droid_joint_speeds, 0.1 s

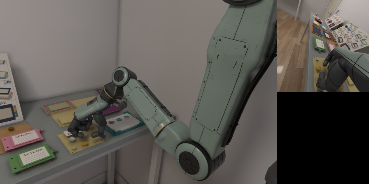R joints -5 -2 118 31 -92 -50, 469 150 25, 2 1 -100, 46 89 2, 12, tips 22 34 128, 23 79 130, 8 52 90, -13 49 79. Torso joints 685. Base. Camera -110 393 461, 72 -58 -37, -60 -80 8

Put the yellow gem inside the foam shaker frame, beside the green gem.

[-0.07, 0.02, -0.11, 0.06, -0.01, -0.15, 0.89, 0.000, 0.000, 0.000, 0.000, 0.000, 0.000, 0.000, 0.000, 0.000, 0.000, 0.000, 0.000, 0.000, 0.000, 0.000, 0.00]
